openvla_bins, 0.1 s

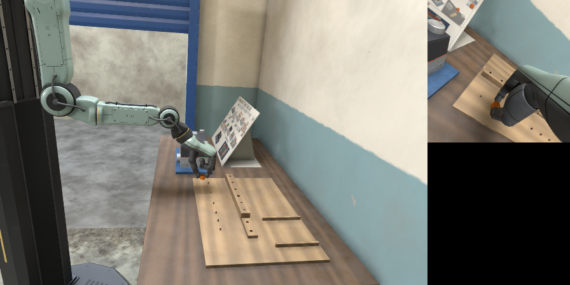R -40 120 1106, -2 95 32, 99 -1 11, 5, tips 19 37 148, 21 71 150, 8 52 81, -13 49 72. Base. Camera 1343, 7 -94 -32

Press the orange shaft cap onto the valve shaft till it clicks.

125 111 140 130 113 124 0 128 128 128 128 128 128 128 128 126 128 128 127 128 128 128
